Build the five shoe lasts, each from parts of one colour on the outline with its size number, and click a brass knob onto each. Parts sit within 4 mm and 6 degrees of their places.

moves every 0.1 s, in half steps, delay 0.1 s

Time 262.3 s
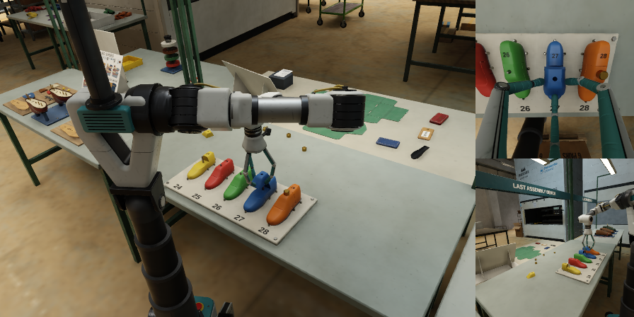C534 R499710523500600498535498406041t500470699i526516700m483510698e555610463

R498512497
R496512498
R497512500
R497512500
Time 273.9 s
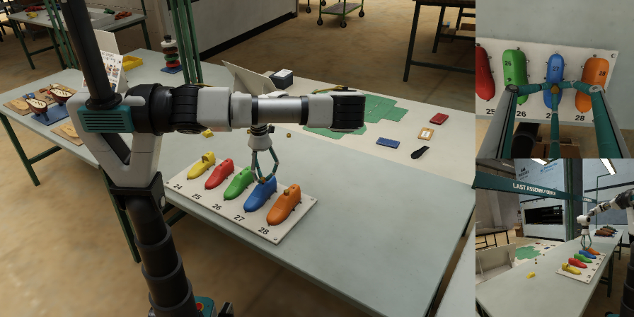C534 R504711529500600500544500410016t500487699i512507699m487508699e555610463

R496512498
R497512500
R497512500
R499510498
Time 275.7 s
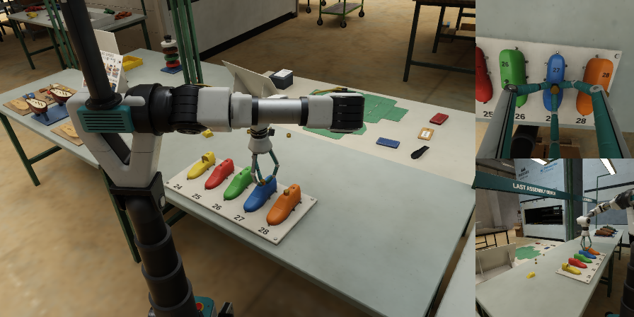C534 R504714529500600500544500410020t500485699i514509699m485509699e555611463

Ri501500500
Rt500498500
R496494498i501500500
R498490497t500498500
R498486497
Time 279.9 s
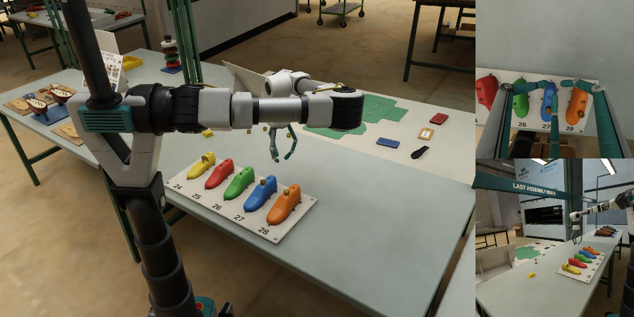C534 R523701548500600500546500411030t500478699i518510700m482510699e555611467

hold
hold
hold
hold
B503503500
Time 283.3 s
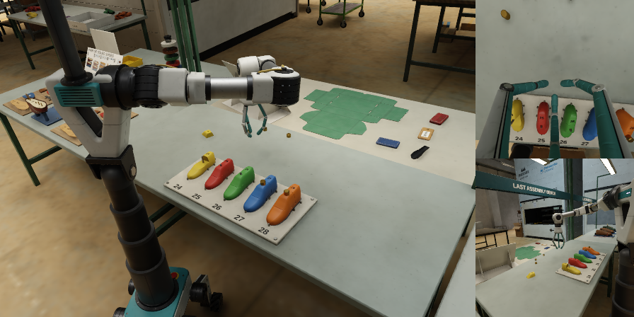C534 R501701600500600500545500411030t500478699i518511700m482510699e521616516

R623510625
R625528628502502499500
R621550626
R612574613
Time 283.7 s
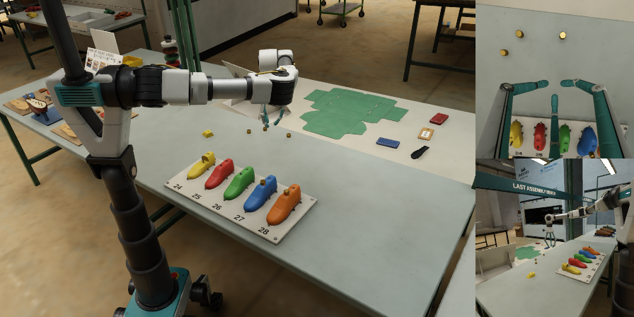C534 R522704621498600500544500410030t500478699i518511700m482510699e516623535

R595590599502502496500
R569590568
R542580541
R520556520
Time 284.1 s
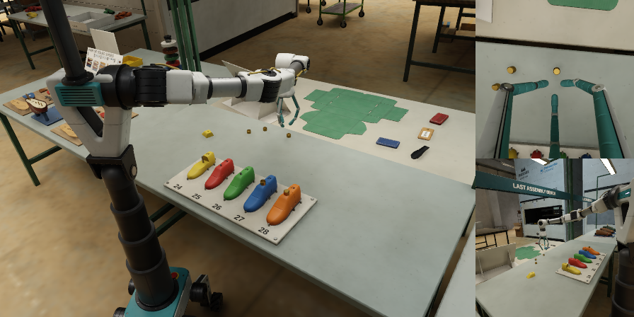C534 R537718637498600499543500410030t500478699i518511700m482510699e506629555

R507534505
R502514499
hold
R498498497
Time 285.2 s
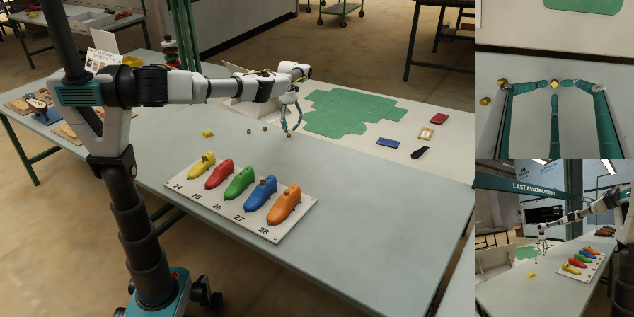C534 R539724639500600500543500410030t500478699i518511700m482510699e504631557

hold
R496498495
R496502495
R493514495
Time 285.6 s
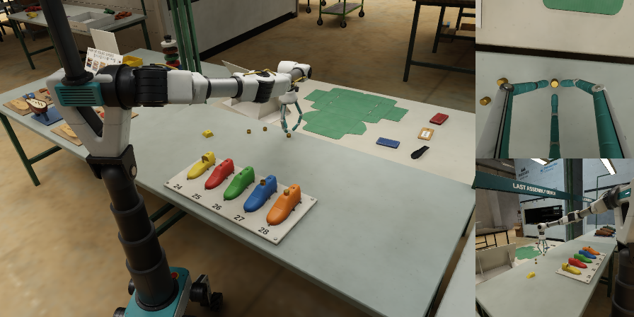C534 R539725638500600500543500410030t500478699i518511700m482510699e504631557

R493524495500498500500
R495532497
R495534497
R495526497
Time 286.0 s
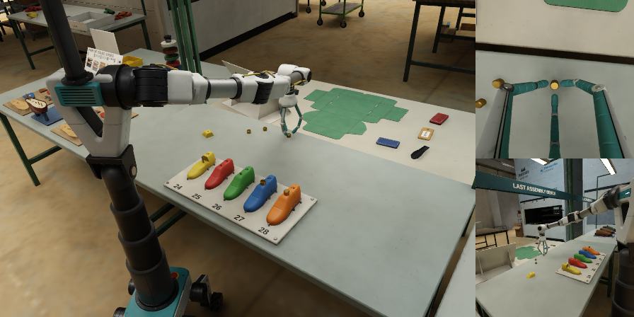C534 R539730638500600500544500410030t500478699i518511700m482510699e502633559

R495516497t500502500i497498500m502499500
R498506497t500505500i495497500m504498500
Rm504498500
Rt500505500i495497500m504498500
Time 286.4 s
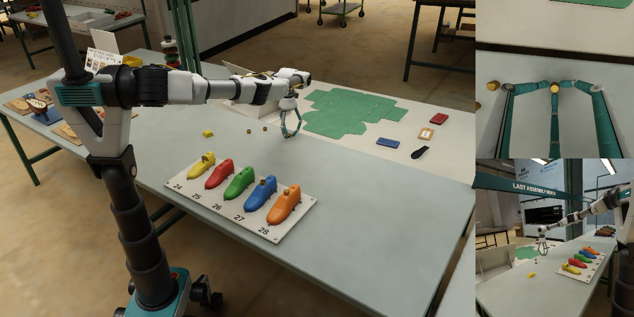C534 R539732638500600500544500410021t500482699i514508700m485509699e501634560

Rt500505500i495497500m504498500
Rt500505500i499499500m504498500
Rt500502499i496497498m503498499
Rt500507497i488493495m510494496
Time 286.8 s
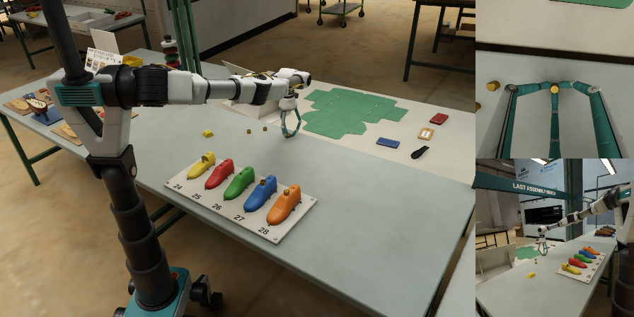C534 R539732638500600500544500410018t500485700i513508700m487508700e501634560

Rt500510496i484490493m514491494
Rt500511496i486491494
hold
Ri487492495
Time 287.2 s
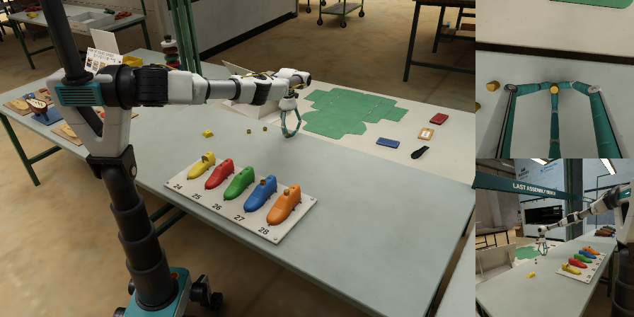C534 R539733638500600500544500410015t500485699i511507699m488507699e501634560

R495494497t500510497
R495488497
R495476494
R489448483
R480420468
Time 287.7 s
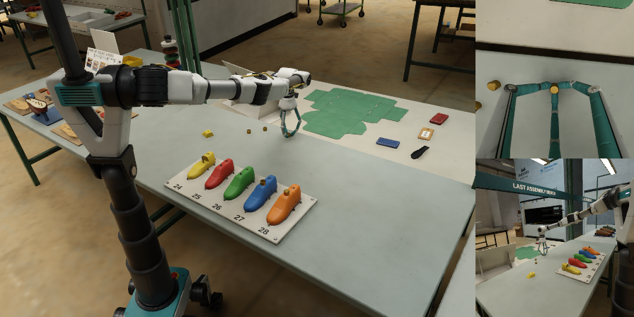C534 R539731638500600500544500410015t500485699i511507699m488507699e503633558

R463398440
R447390412i486491495m514492494
R429406383t500512496i484490493m516490493
R416430360t500514495i482489492m518489492
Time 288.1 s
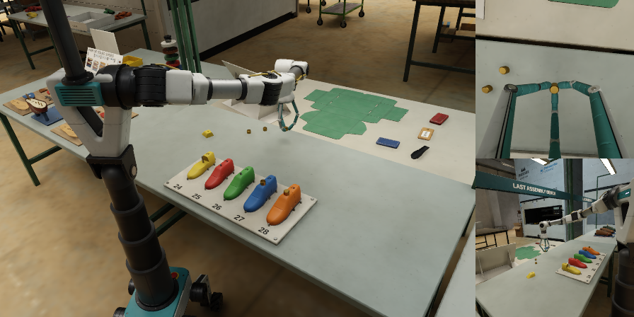C534 R533716629501600501544500410015t500485699i511507699m488507699e515626538

R406458347i481488492m518489492
R402478343
R401490341
R401496341
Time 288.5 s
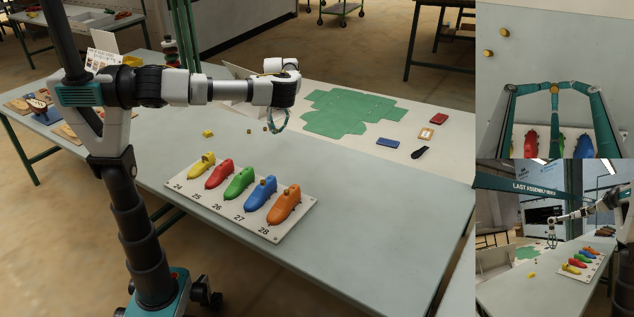C534 R519709605501600501544500410015t500486699i511507699m488507699e521616514

R401498341
R401498341
R401498341
R402498343e484414408
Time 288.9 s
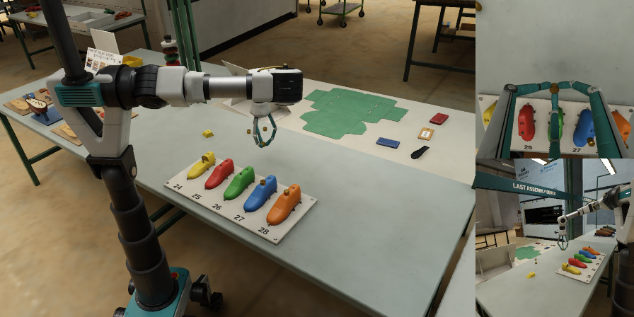C534 R503709579501600501544500410015t500486699i511507699m488507699e522602496

R406498350e480418419
R413496363e477426429
R428498389t500512496i485490493m516490493
R446500418t500509497i488492495m513491494
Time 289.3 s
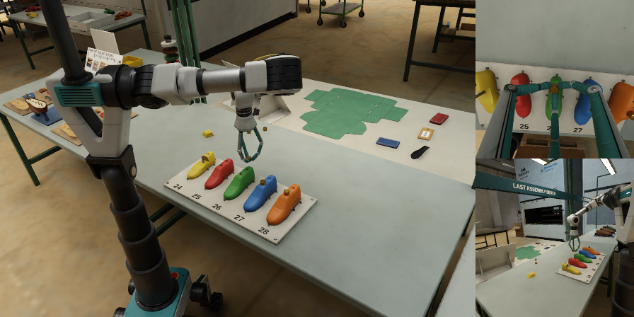C534 R489709555501600501544500410015t500486699i511507699m488507699e518589484

R466506450
R482508474i487492495
R491508489m513492495
R496504495498500501500
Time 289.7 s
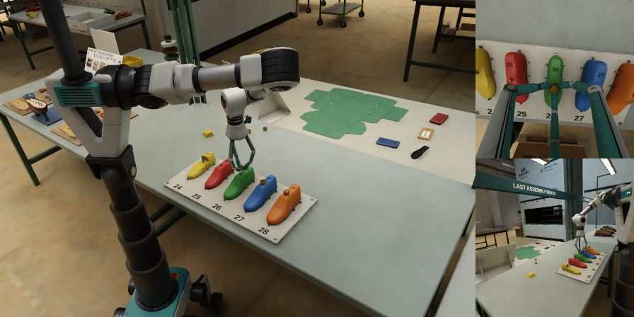C534 R483710546500600500544500410015t500485699i511506699m488507699e517587482

hold
R497500500
hold
hold
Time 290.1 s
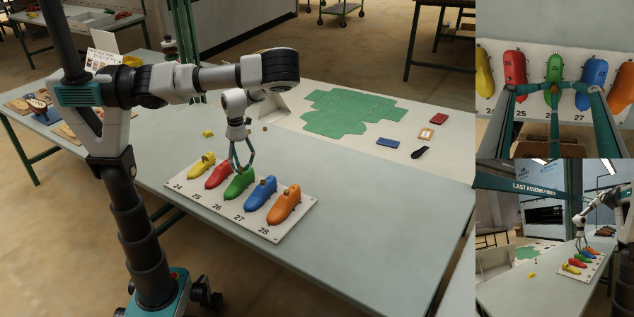C534 R483711546500600500544500410015t500485699i511506699m488507699e518587482

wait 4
R497500502
hold
hold
hold
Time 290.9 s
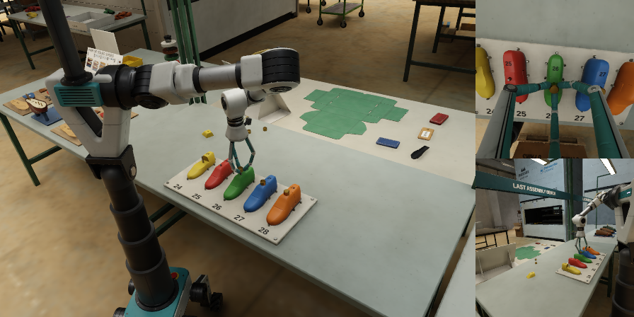C534 R483711547499600500544500410015t500485699i511506699m488507699e518588482

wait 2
R497498500
R498500501
R498506501
R497510500
R497512500
R497512500502500499500
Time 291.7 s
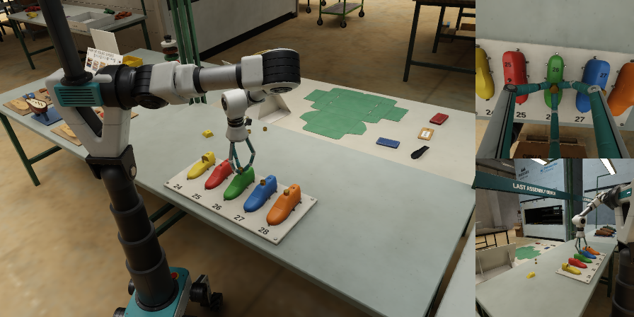C534 R483712547500600500544500410015t500485699i511506699m488507699e518588483

R497512500
R496512498
R497510500
R497510500
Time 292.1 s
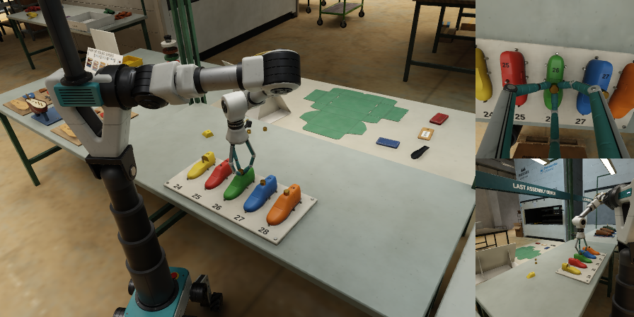C534 R483714547500600500544500410015t500485699i511506699m488507699e519590484

R497508500
R497496500t500512496i486490494m516489493
hold
hold
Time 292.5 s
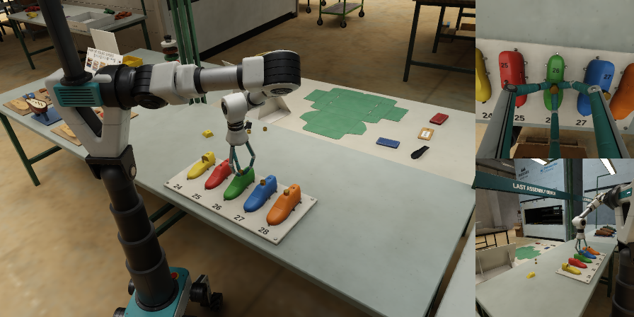C534 R483715547500600500544500410015t500485699i511506699m488507699e519590484

R497498500i485490494
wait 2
Rt500507498i491494497m509493496
Rt500501500i498499500m502499500
Rt500499500i501500500m499500500
Rt500499500i501501500m499501500
Rt500498500i502501500m499501500
Rm499501500
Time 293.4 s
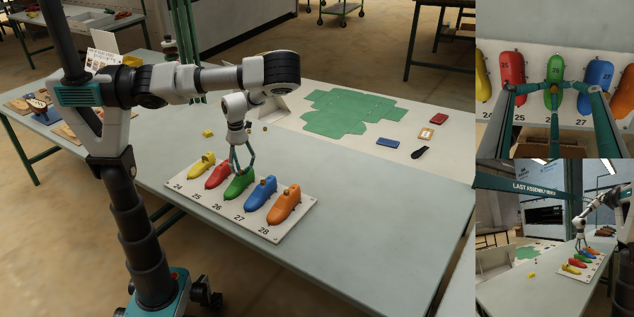C534 R483715547500600500544500410021t500482699i514508700m485509699e519590484

hold
Rt500501500
R497496500i503501500m499501500
R497492500t500499500m498501500
R497488500
R496486498i501501500
R494484499
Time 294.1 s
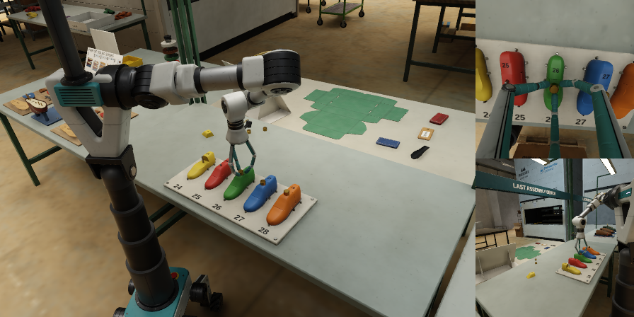C534 R483714547500600500544500410025t500481699i517509700m483510699e518589484

R494484499
R496484501t500503501i495497500m504498500
R496484501t500504501
R496486501t500504500i495497499m504498500
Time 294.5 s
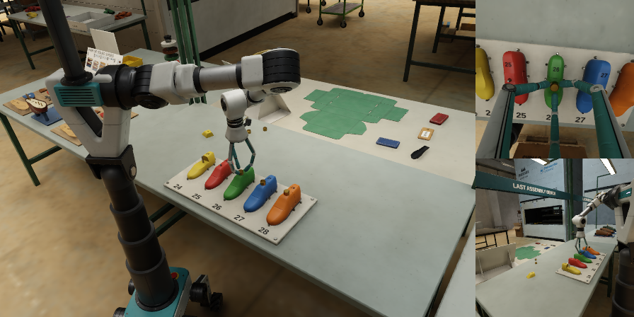C534 R483711547500600500544500410019t500484700i513507700m486508699e518588483

Rt500506500i495497500m504497500
Rt500506500i495497500m504497500
R496502498t500505500i496498500m504497500
R498508497t500506500i495497500m504498500
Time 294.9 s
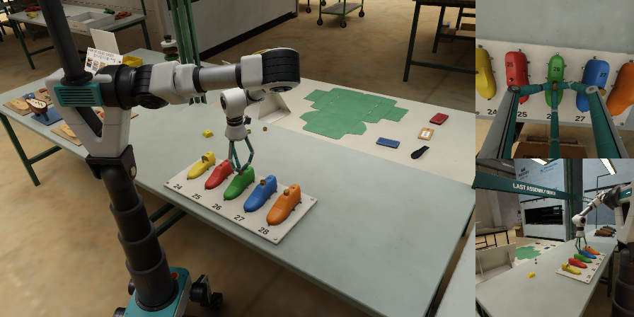C534 R483710547500600501544501410006t500491700i508504700m491505699e518587482

R498512497t500506500i495497500m504498500
R499514498t500501500m504498500
R498520497m504498500
R498524497t500506498i494496498m504498498
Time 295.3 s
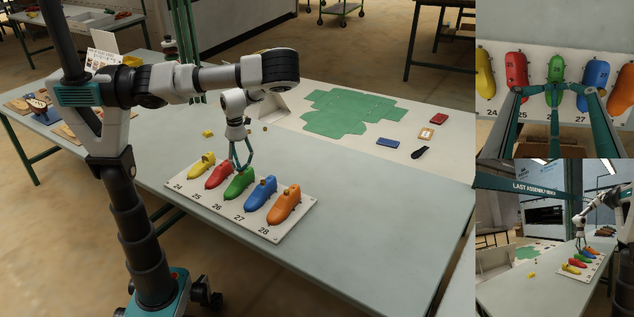C534 R483711547500600501544501410002t500492700i506504700m494503699e518588483

R497528500t500511496i490494496m509496496
R497532500t500512496i489493496m510495496
R499498498t500512496i487492496m510494496
Rt500512496i487492496m511493496
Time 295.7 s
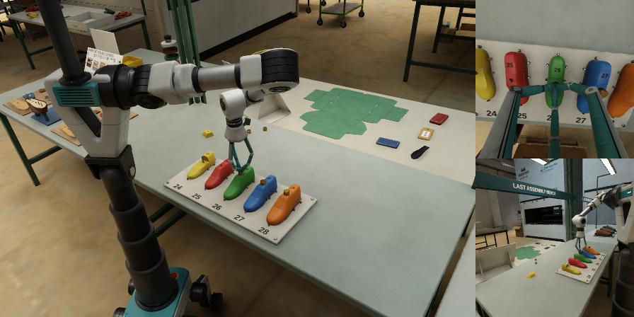C534 R483712547500600501544501410000t500493699i504503698m496502698e518588483

Rt500513495i486492495m512494495
Rt500514495i485491494m514493494
Rt500515494i484490493m516492493
Rt500516494i483490492m517491492
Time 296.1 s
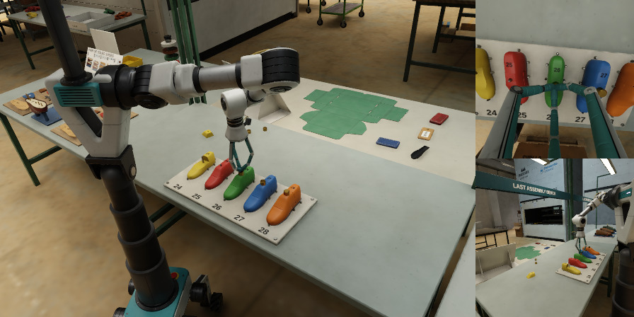C534 R483711547500600501544501410000t500494699i504503698m495501698e518588483

R496496498
R496490498t500516494
R498478507
R502460522t500515494m516492493
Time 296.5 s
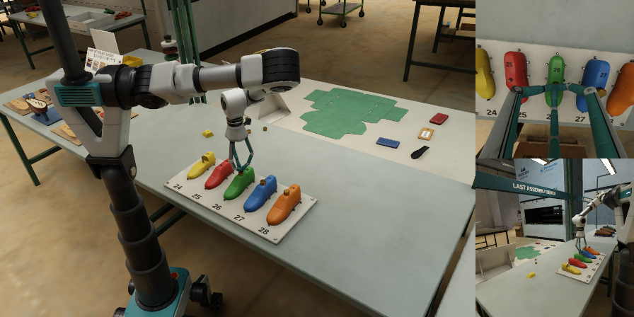C534 R483710547500600500544500410000t500495699i503503698m495502698e518587482

R510454548t500512495i487491494m514493494
R518456582t500500498i498498498m503499498
R527468616t500488500i511505500m490506500
R532482645t500484501i515508501m486509501
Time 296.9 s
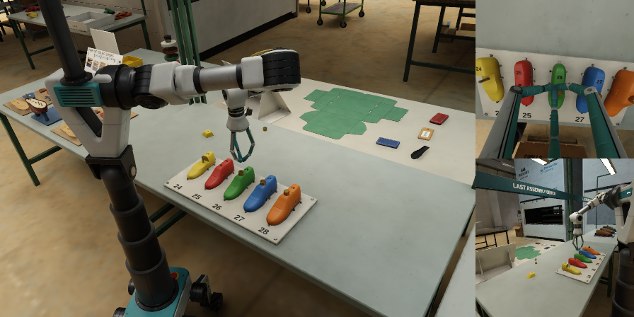C534 R486704558500600500544500410002t500491698i506504698m494503698e519591486

R536492663
R540496672499500498500
R540498674
R540498674e493596630
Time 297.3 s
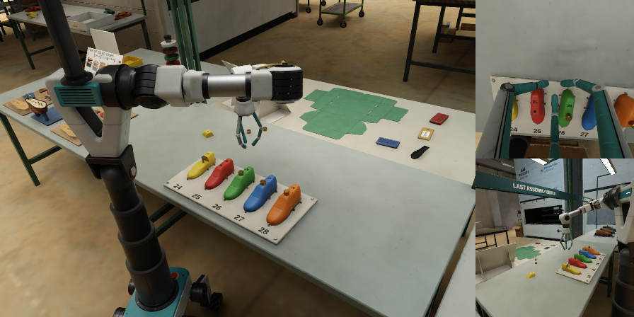C534 R493703586500600499544500410030t500479700i519511699m482511699e522610505

R539498673
R540496672
R540500672
R540504672
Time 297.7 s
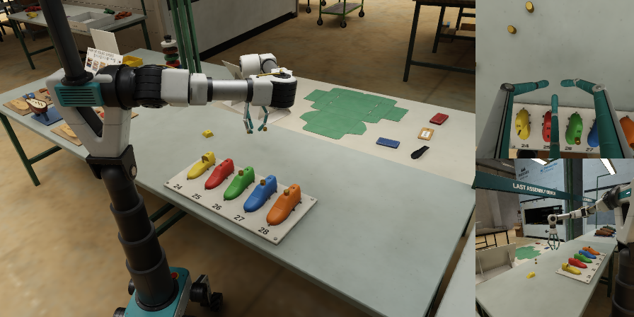C534 R500703615499600499544499410030t500479700i519511699m481511699e518623528

R540518672
R541538669
R538560656503502498500
R535580635
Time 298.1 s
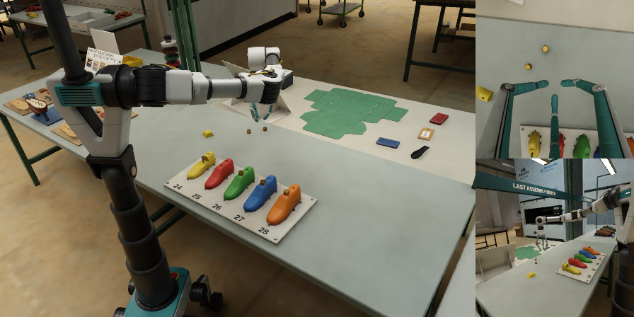C534 R507708643499600499544499410030t500479700i519511699m481511699e506629554

R526586601502502496500
R518582565502500496500
R511564534
R507544512
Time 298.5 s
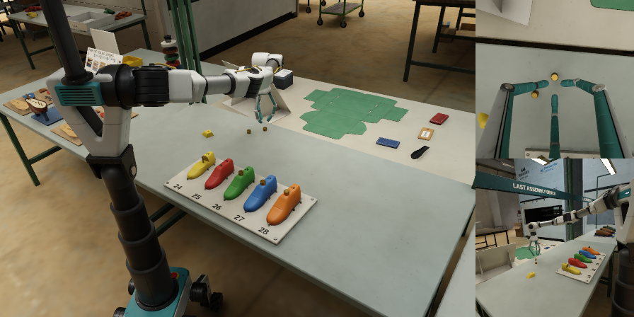C534 R511722657499600498543499410030t500479700i519511699m481511699e493632571

R504522502
hold
R498502497
hold
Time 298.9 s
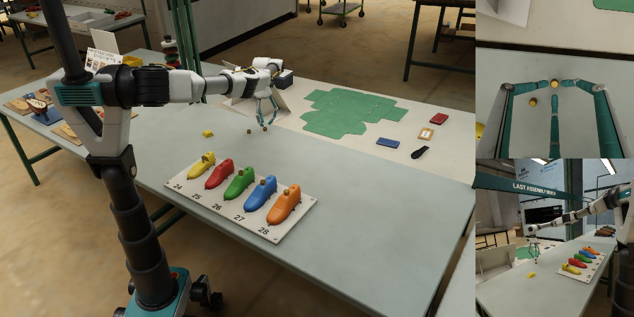C534 R512725658500600499543499410030t500479700i519511699m481511699e491633573

hold
hold
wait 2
R496494495
R498494494
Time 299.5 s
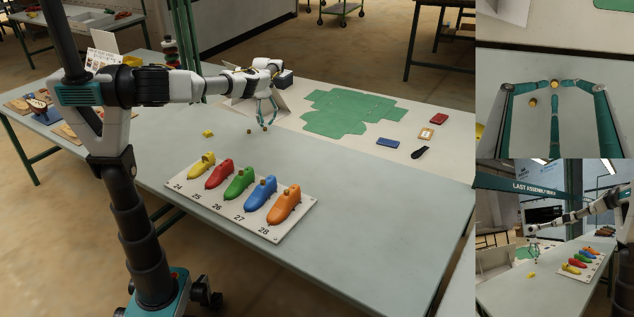C534 R512725658500600499543499410030t500479700i519511699m481511699e491633572

hold
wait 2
R498498497
R496502495
R495512497
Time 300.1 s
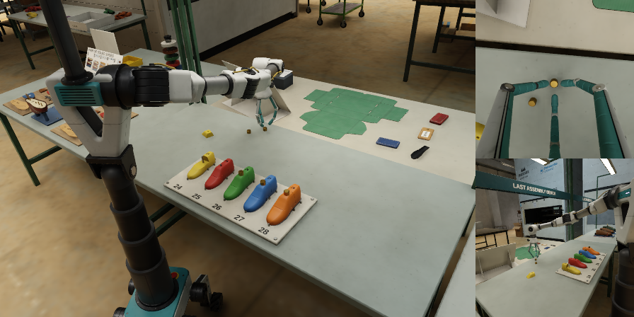C534 R512725658500600499543499410030t500479700i519511699m481511699e492633572

R495522497
R495530497
R498530497502500499500
R498522497
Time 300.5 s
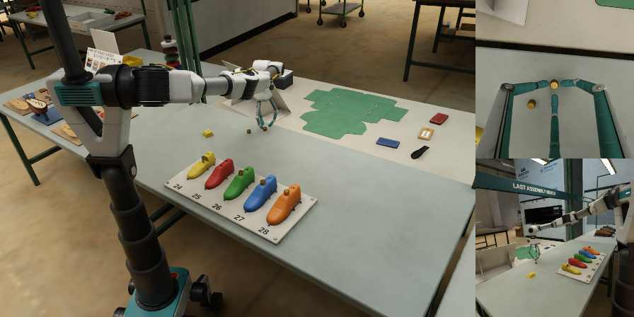C534 R511729658500600499543499410030t500479700i519511699m481511699e490635573

R498514497t500503500i498499500m502499500
Rt500505500i496498500m504498500
Rt500505500
Rt500505500i496498500m504498500
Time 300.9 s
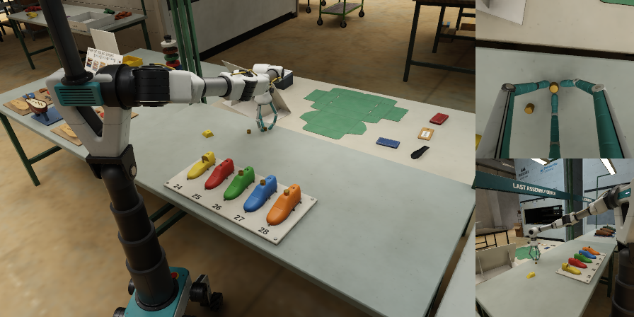C534 R512732658500600500543500410024t500482700i516509699m484509699e489636573

Rt500505500i496498500m504498500
Rt500505500i496497500m503498500
Rt500502499i498499499m501499499
Rt500507497i491494496m508495497
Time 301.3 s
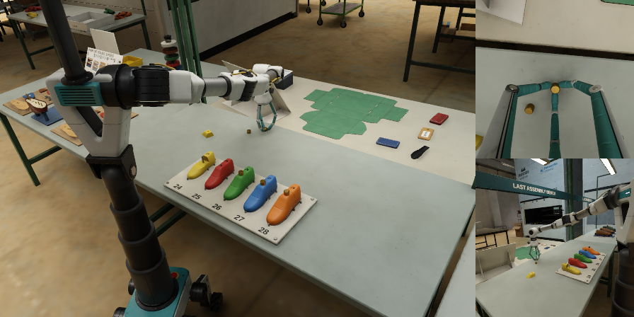C534 R512732658500600500543500410018t500486700i514508700m486508700e489636573

Rt500512495i484490493m515491494
Rt500515494i481488492m519489492
hold
Rt500514495
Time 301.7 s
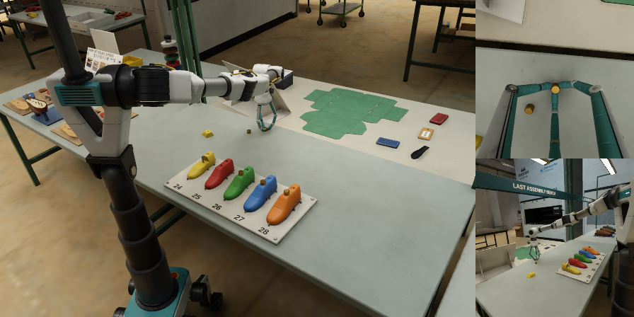C534 R512732658500600500543500410015t500488699i513508699m488508699e489636573

R498494497i481488492
R496486495
R495472491
R488442479
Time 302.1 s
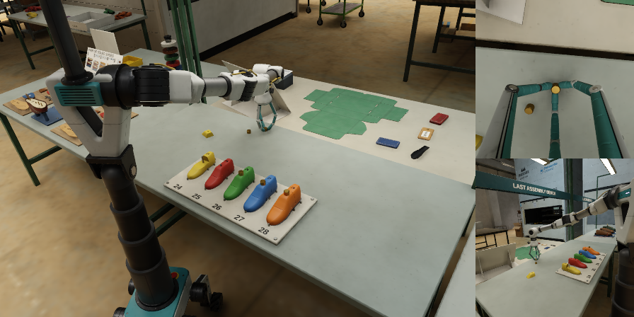C534 R511732658500600500543500410015t500488698i513508699m488508699e490636572

R478412459
R462396428
R446394398
R431416369
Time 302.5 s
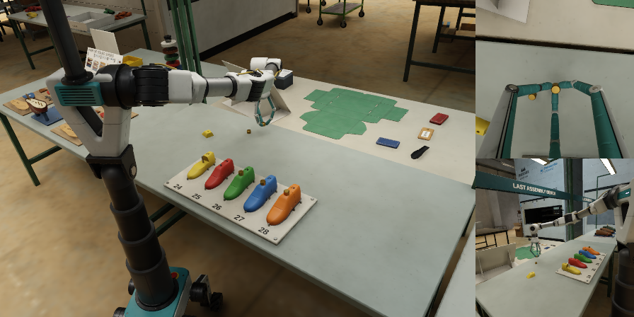C534 R508719651501600501543500410015t500488698i513508699m488508699e503632559

R418440346
R409468332
R406484325
R405494323
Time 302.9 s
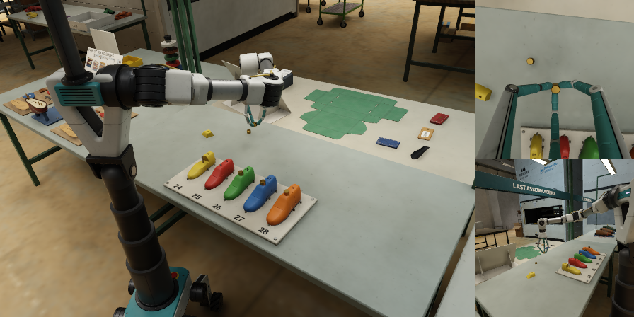C534 R495710627502600501543500410015t500488698i513508699m488508699e515628536

R405498323
R403498324
R403498324
R406498327
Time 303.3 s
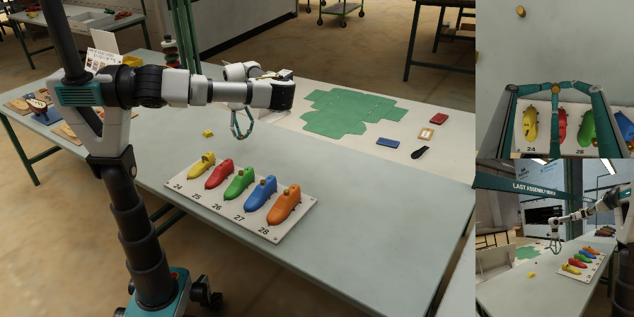C534 R480709598501600501543500410015t500488698i513508699m488508699e520621518

R408498333t500513496m518490493
R421498356
R436500385
R457502422
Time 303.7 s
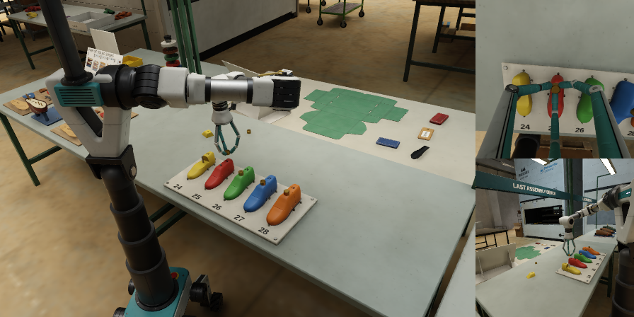C534 R466710572501600501543500410015t500488699i513508699m488508699e522614507

R474508454
R487508480
R494508492
hold
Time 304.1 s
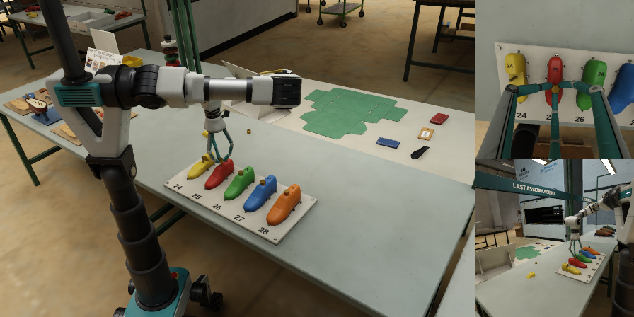C534 R462711564501600500543500410015t500488699i513508699m488508699e522613505

hold
hold
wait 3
R496498501
hold
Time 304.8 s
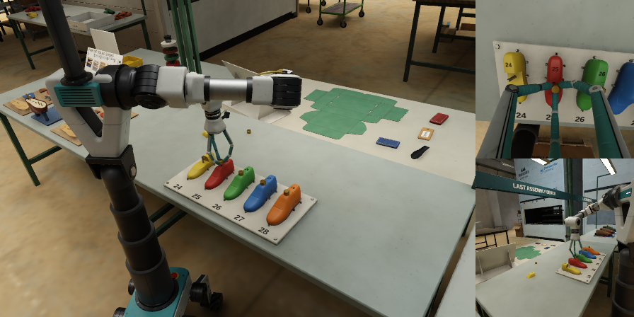C534 R462711564500600500543500410015t500488699i513508699m488508699e522613505

hold
R497498500t500513496i480488491
hold
hold
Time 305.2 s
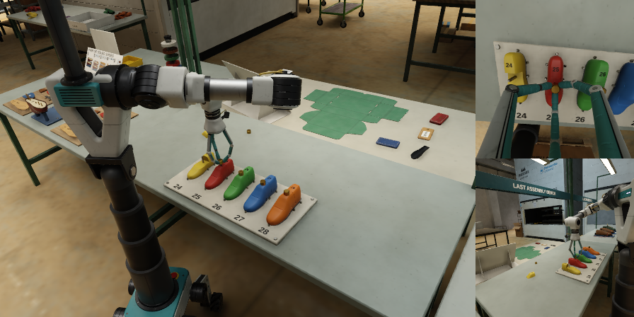C534 R462711564500600500543500410015t500488699i513508699m488508699e522613505

R497498500
hold
R496500501
R496504501
R496510501
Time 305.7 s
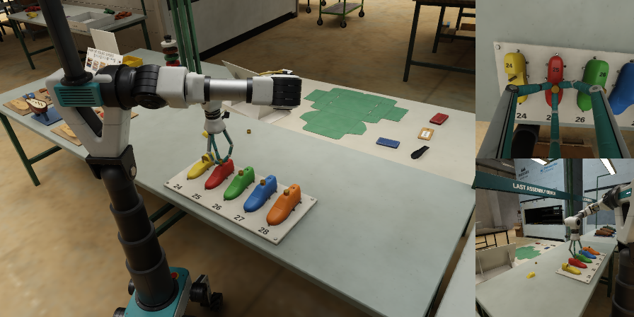C534 R462712565500600500543500410015t500487699i513508699m488507699e522614506

R496512498m519491493
R496512498
R498512497
R499512498
